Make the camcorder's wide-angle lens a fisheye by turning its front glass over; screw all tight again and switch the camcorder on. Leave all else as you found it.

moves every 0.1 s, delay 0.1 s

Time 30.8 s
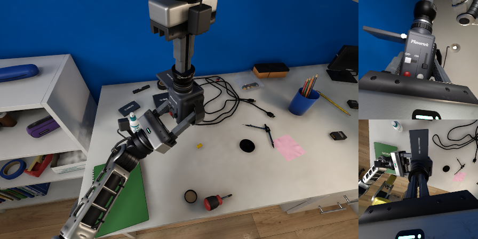C550 R503552329500600500575500567000e569509301 L506578329575453547553500415068e438602236 E503550

R500500499499515500500
R499500499500530500500
R499500500500544499500
R500499500500550499500
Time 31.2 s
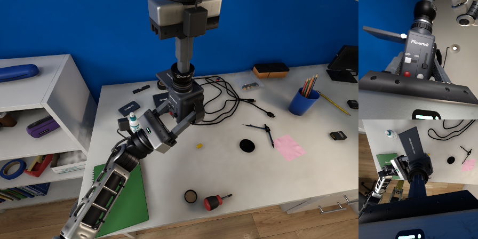C550 R503552329500600499593500536000e569509301 L506578329575453547553500415068e439602236 E503550

R500499500500551500500
R500500500500552500500e501491497
R500500500500552500500
R499500499500551500500
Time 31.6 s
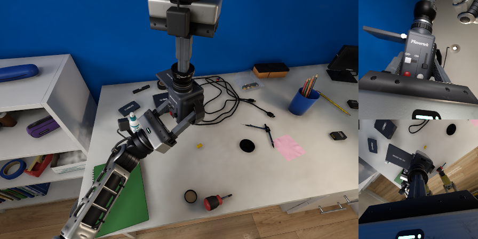C550 R503552329500600499591500460000e569506300 L506578329575453547553500415068e439602236 E503550

R500500499500551500500
R500500500500552500500
R500499500500552500500
R500499500500551500500e498490497
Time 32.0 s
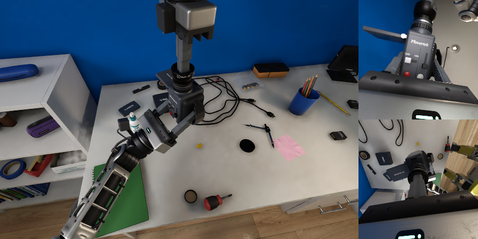C550 R503552329500600500536500407000e569503299 L506578329575453547553500415068e439602236 E503550

R500500499499551500500
R500500500499552500500
R500500500500552499500
R500499500500551499500
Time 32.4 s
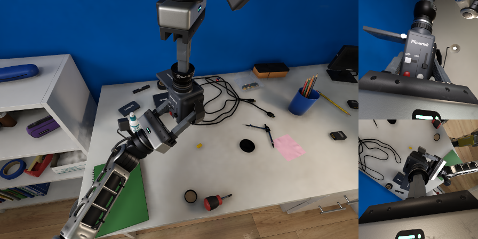C550 R503552329500600499468499405000e568500298 L506578329575453547553500415068e439602236 E503550

R500500499500551500500e498488495
R500500500500552500500
R500500500500552500500
R500500500500551500500
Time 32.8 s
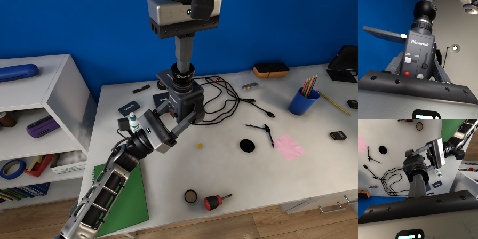C550 R503552329500600499406499465000e567495296 L506578329575453547553500415068e439602236 E503550

R500500499500551500500
R500499500500551499500
R500499500499551499500
R500500500499552500500e494487493
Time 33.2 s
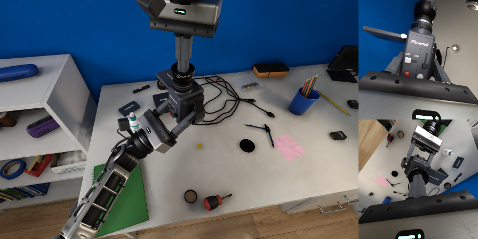C550 R503552329500600500409500541000e566491294 L506578329575453547553500415068e439602236 E503550

R500500500500552500500
R500499499500551500500
R499500499500551500500
R500500500500552500500
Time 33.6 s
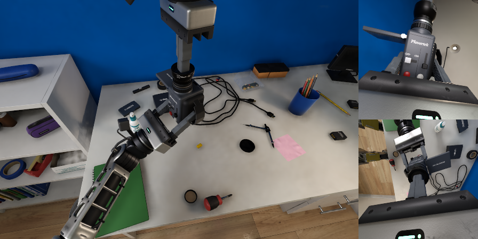C550 R503552329499600500466500594000e564485291 L506578329575453547553500415068e439602236 E503550

R500500500499548499500
R500500499499529500500
R500499500500510500500
hold
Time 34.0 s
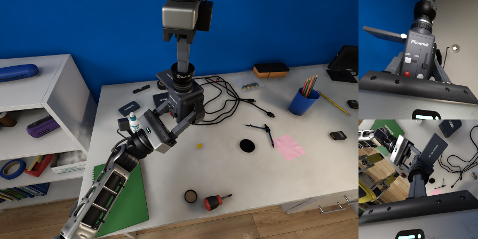C550 R503552329500600499521501598000e561481288 L506578329575453547553500415068e439602236 E503550

R500500500
R500500500500499500517
R500500500500498500500
R500500500500496500500
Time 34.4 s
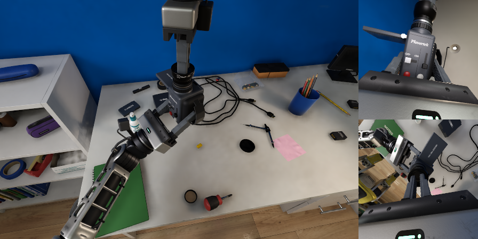C550 R503552329500600499521501598011e561481288 L506578329575453547553500415068e439602236 E503550

R500500500500491500500
R500500500501485500500
R500500500501470500500
R500500500500455500500
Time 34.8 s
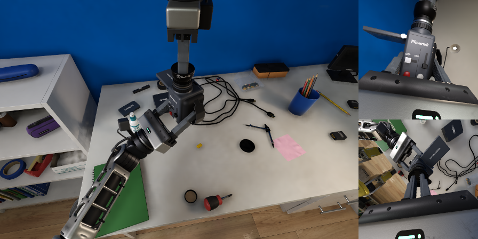C550 R503552329500600499501501600010e561482289 L506578329575453547553500415068e439602236 E503550

R500500500500449501500
R500500500501447501500
R500500500501447500500
R500500500500447500500
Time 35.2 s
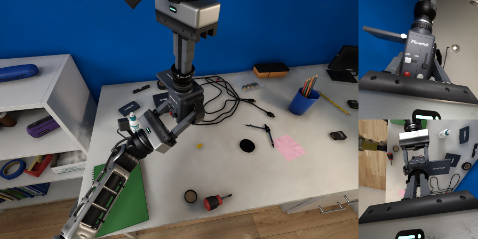C550 R503552329500600499430500571011e565487292 L506578329575453547553500415068e439602236 E503550

R500500500500447501500e505509505
R500500499500448501500
R500500499501448501500
R500501500501447501500
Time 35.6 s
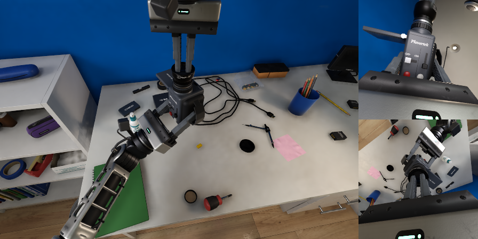C550 R503552329500600499400500499011e566492295 L506578329575453547553501415068e439602236 E503550

R500501500500447501500
R500500499500447500500
R500500499500447500500
R500500499499447501500
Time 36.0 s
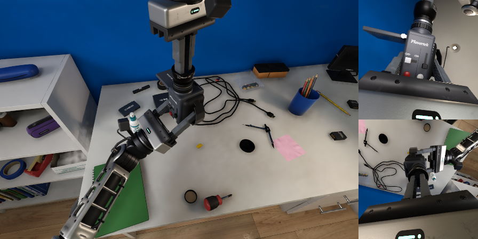C550 R503552329500600500432501427011e568497297 L506578329575453547553500415068e438602236 E503550

R500501500499447501500e502508503
R500501500499448501500
R500500499500448500500
R501501499500447500500
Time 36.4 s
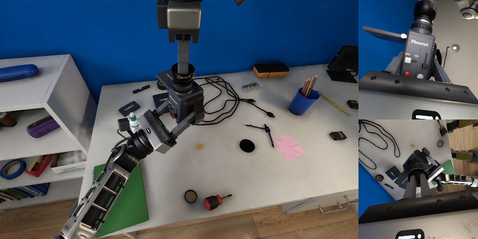C550 R503552329500600500506500400012e568501299 L506578329575453547553500415068e439602236 E503550

R500501500500447500500
R500501500499450500500
R500500499499462500500
R500499499500475500500
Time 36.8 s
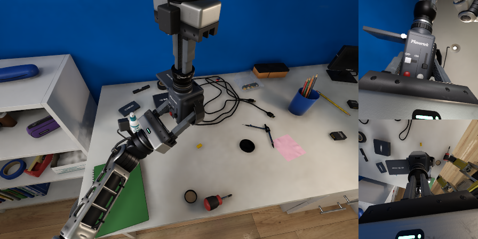C550 R503552329500600499573500432012e569505300 L506578329575453547553500415068e439602236 E503550

R500497500500481500500
R500496500500482500500
R500493500500482500500
R500491499500483500500
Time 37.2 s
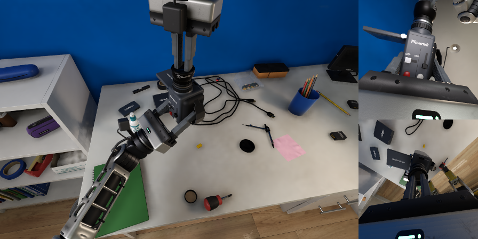C550 R503551329500600500589500454012e569506300 L506578329575453547553500415068e439602236 E503550

R500494499500490500500
R500498500500497500500
hold
hold
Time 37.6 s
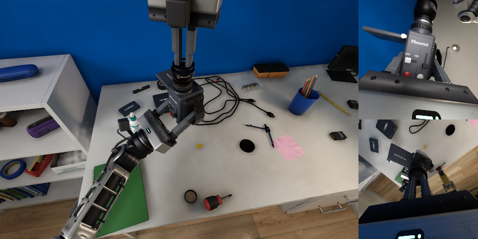C550 R503548329500600499595500469012e568505300 L506578329575453547553500415068e439602236 E503550

R517497493500504500500e519495494
R534494486500509500500
R544497482500511500500
R546502481500512500500 L502500499500501501500
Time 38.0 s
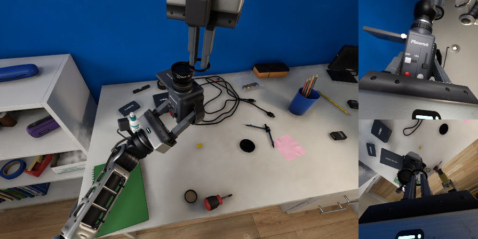C550 R513547325500600500592500461012e576504298 L506578329575453547553500415068e439602236 E503550

R548505481500513500500 L506504496500507503500
R548505480499513500500 L511507492500512506500
R548505480499512500500 L513510490500514509500
R548505481500512499500e542506468 L514511490499515509500
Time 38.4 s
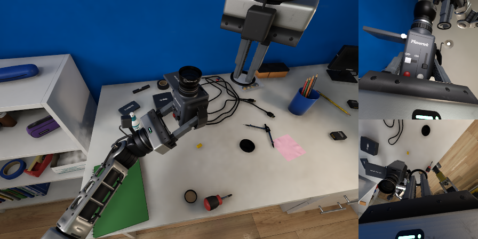C550 R534549316499600500583500444012e597506289 L509580327583459537542503409068e435601240 E503550

R548505481500512499500e538505465 L513511490499515510500
R548506480499513500500 L513511490499513511500
R548507480499513500500 L513512490498512511500
R547510481499512499500 L513512490498512512500
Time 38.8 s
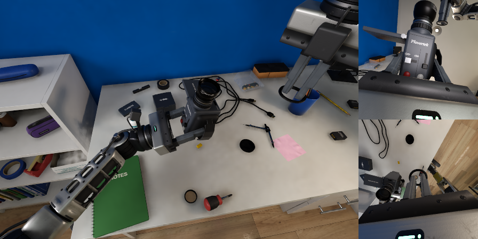C550 R555552308499600500571500429013e615510273 L516586322595474518521506402068e426598250 E503550

R541520483499513499500 L513512490499511513500
R534531486500513499500 L512512491498509514500
R524541490500512500500 L512512491498508515500
R516547494500511500500 L512513491499507515500
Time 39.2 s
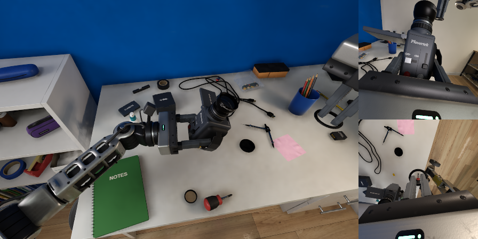C550 R572562301500600500556500417013e626518256 L521592318600496503503505400068e420594260 E503550

R511550496500510499500 L512514491499505515500
R510550496500510499500 L512513491498504516500
R510550495500510500500 L511513492499502516500
R510550495500510500500e503509492 L511514492499501516500
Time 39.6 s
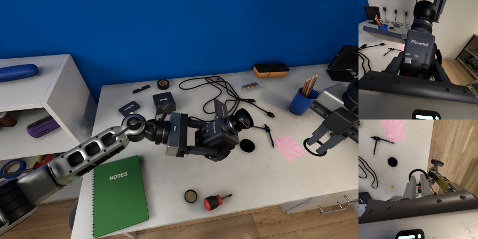C550 R577585299500600499542499409013e629525249 L527598314598521495495502400068e417587270 E503550

R510550495500510500500e502507496 L511515492499500517500
R509550496501509500500 L510516494500500517500
R508550497501508500500 L508520496501500516500
R506550497500506500500 L506524497501499516500e512492516
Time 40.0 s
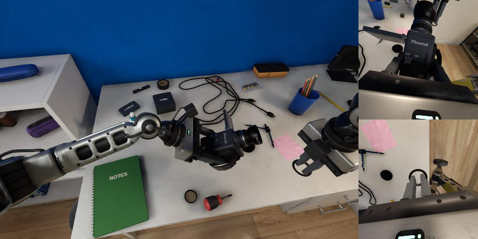C550 R582607297500600499528499404013e629530247 L531606311588546495494500400068e418581279 E503550

R504551498500504500500 L504528499501499516500
R502550499 L504529500501500516500
R501541499 L503528500500500515500
R500531499 L502524499500500514500
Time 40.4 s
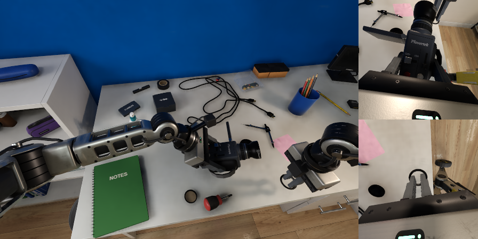C550 R583630296500600499523499403013e627536253 L534619310573568496495500400068e425579285 E503550

R500521500 L499519499501500514500
R500513500e497503507 L497514500501500515500
R499506500 L496509501501500517500
L497504500501500518500
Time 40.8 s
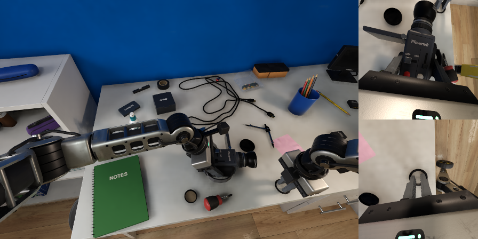C550 R583637296500600499523499403013e625539257 L533627311558581497495500400068e433578290 E503550

L499498501501500518500
L500493500501500517500
L501492500501500517500
L501493501501500517500
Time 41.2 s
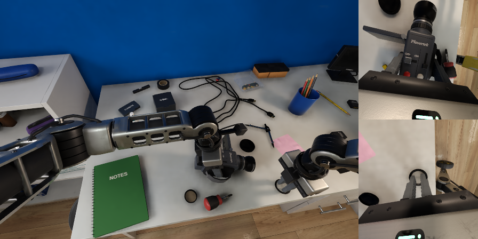C550 R583637296500600500523500403013e625539257 L532627311530595498495500400068e444572296 E503550

L501495500501500510500
L501497500
hold
hold
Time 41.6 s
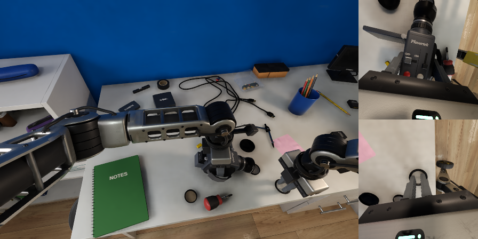C550 R583637296500600500523500403013e625539257 L533625311517598499495500400068e452568298 E503550

hold
hold
L500500501
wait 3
R500504500500500500493 L494490501499500492500
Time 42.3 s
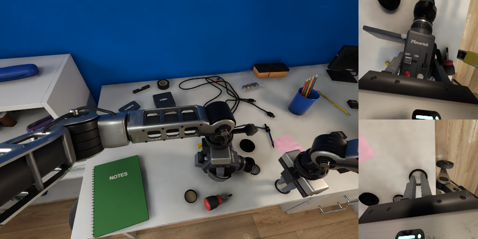C550 R583637296500600500523500403013e625539257 L533625311518598499495500400068e452568298 E503550

R500504500500500500493 L487480501499500484500
R499502500500500500495 L483476501499500481500
L485476501499501481500
L487479502498502482500
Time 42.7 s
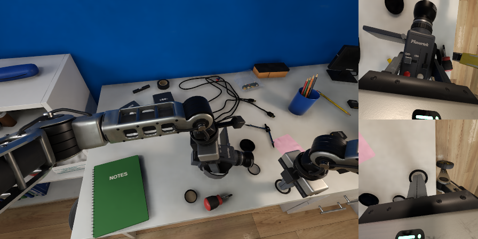C550 R583638296500600500523500403000e625539257 L528619311536593498495500400068e438570297 E503550

L489481502497503482500
L491483502497504482500
L494484503497505483500
L495486503496506483500
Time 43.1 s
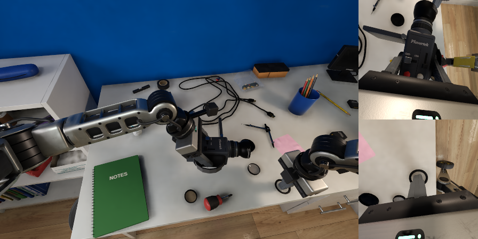C550 R583638296500600500523500403000e625539257 L523611311558581494491498400068e422571291 E503550

R499498499 L496488503496507483500
R499479500 L496489504496506483500
R498459503 L496488504497505482500
R489456509500495500500 L496487503498503482500
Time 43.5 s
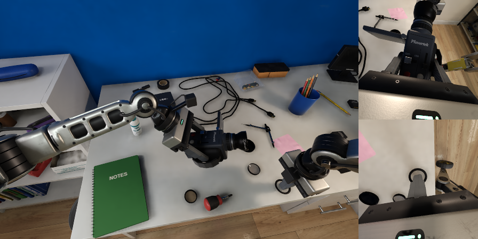C550 R583634296500600500524500403000e626538255 L521605313577561481480496402068e416574286 E503550

R478464517499490500500 L496487503498502482500
R468479526499486500500 L496487505498501481500
R464496529500485500500e480502542 L496487505499500481500
R473519521500489500500e479507537 L496487505499498481500
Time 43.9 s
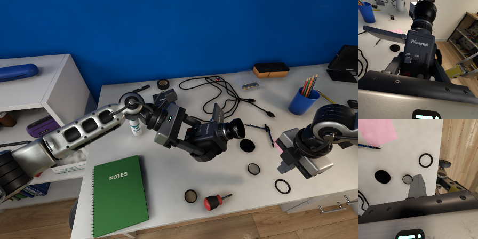C550 R574619304500600499536499407000e624535261 L519599315591536477476499403068e415579280 E503550

R486535511500493500500e483515524 L496487505499497482500
R495527504 L495487505500495482500
L495487506501493482500
L494487506500492483500
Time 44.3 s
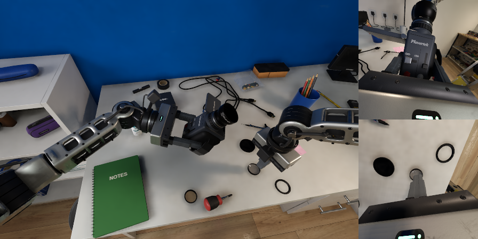C550 R566629310500600499547499412000e617539272 L517594317598509482481505402068e417586272 E503550

L494487507500491484500
L494488508501489485500
L494488508501488486500
L494487507500487487500
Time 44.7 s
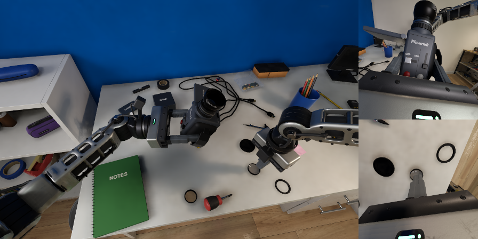C550 R566629310500600499547499412000e617539272 L514588321599485496498509400068e420592263 E503550

L494487507500486488500
L493489508500485489500
L493489509500485490500
L493489508500484491500
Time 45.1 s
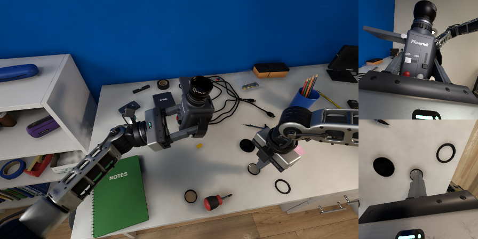C550 R566629310500600500547499412000e617539272 L511584324594469515518508402068e424597252 E503550

L492490508500483492500
L492490508499483492500
L493491508499484492500
L496494504500491495500
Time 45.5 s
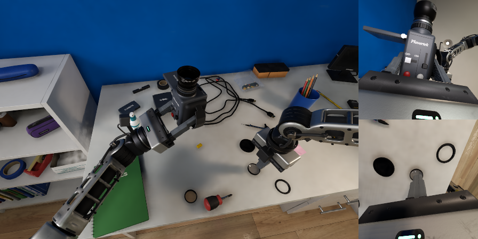C550 R566629310500600499547499412000e617539272 L507579328580456540546502411068e432601241 E503550

hold
L500498500501500500500
hold
R499501500500500500540
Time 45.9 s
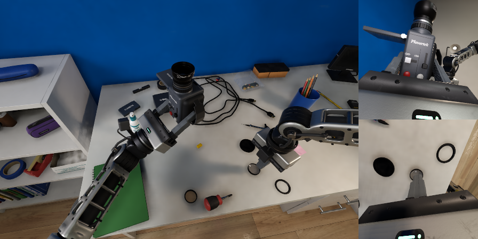C550 R566629310500600499547499412000e617539272 L506578329575453547553500415068e436602237 E503550

R495507501500500500540
R492513501500500500540
R494514501500500501516
R498512501
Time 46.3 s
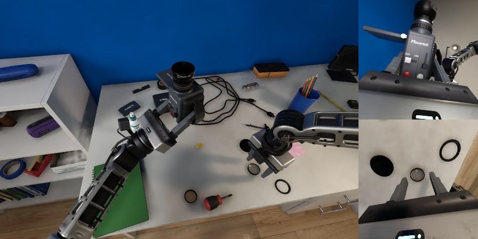C550 R564633310500600499547499412056e615541274 L506578329575453547553500415068e436601237 E503550

R499510500
R500508500
hold
R500501500
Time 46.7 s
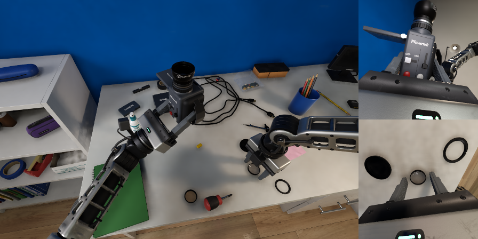C550 R564637310499600499547500412056e614544275 L506578329575453547553500415068e436601237 E503550

hold
hold
R500500500500500499479
hold
R500500500500500500500
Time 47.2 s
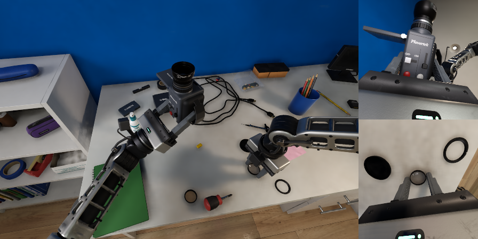C550 R564637310500600499547499412039e614544275 L506578329575453547553500415068e436601237 E503550

hold
hold
R500499500500500500494
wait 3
R500478500
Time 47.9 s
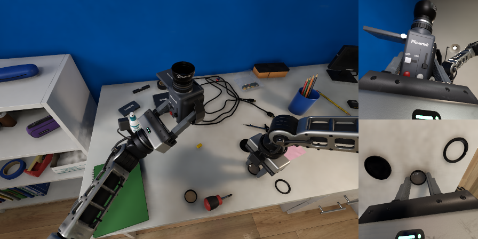C550 R564637310500600499547499412039e614544275 L506578329575453547553500415068e436601237 E503550

R499455500500499500500
R496447501500497500500
R492448502500495500500
R488450504499492500500e501477503
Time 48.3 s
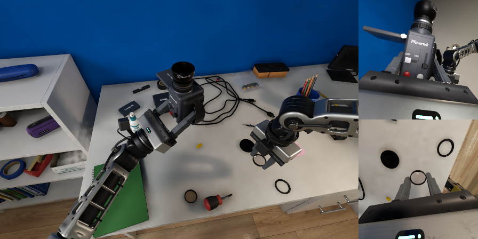C550 R563619311500600500550500413039e617537273 L506578329575453547553500415068e436601237 E503550

R484451505499489500500e497476508
R482451505500488500500
R483451505500488500500
R483451505500488500500
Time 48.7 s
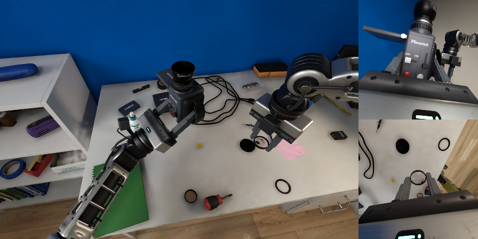C550 R556596313500600500563500422039e616527275 L506577329575453547553500415068e436601237 E503550

R482451505499488500500
R482451505499488500500
R483451506500488500500
R483452506500488500500e486476510
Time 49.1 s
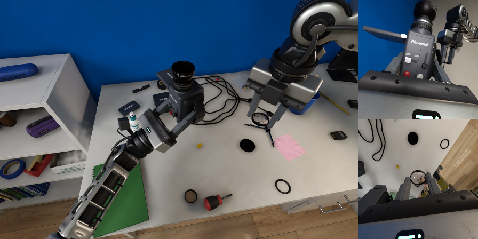C550 R548574315500600499576500436039e612519279 L506577329575453547553500415068e436601237 E503550

R481453506500487500500
R475456507500486500500
R469461509500486500500
R462469512500485500500
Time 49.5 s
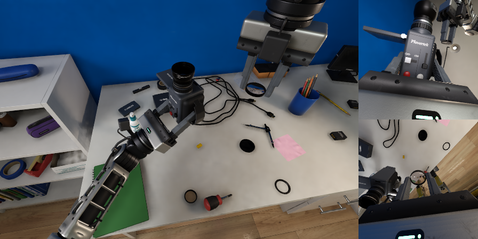C550 R538555318500600499588500453039e604509285 L506578329575453547553500415068e436601237 E503550

R456478513500484500500
R453484514501484501500
R452487514501484501500e454490517
R456493513500485501500
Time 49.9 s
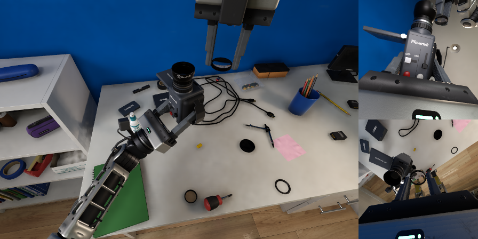C550 R519545324500600499597500475039e586504294 L506578329575453547553500415068e436602237 E503550

R461500512500487500500
R473507509501491500500
R484511505501495501500
R493508502501498501500
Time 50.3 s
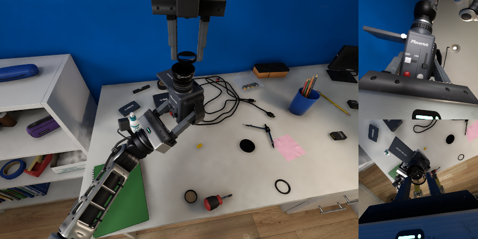C550 R504546329500600499600500492039e569503299 L506578329575453547553500415068e437601237 E503550

hold
R500500500500500500500
hold
hold
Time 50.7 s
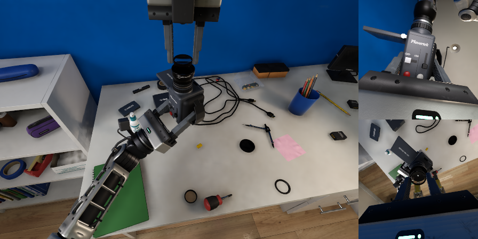C550 R503547329500600500600500494039e568504300 L506578329575453547553500415068e436602237 E503550

R501503499
R501507499
R501509500
R501508500
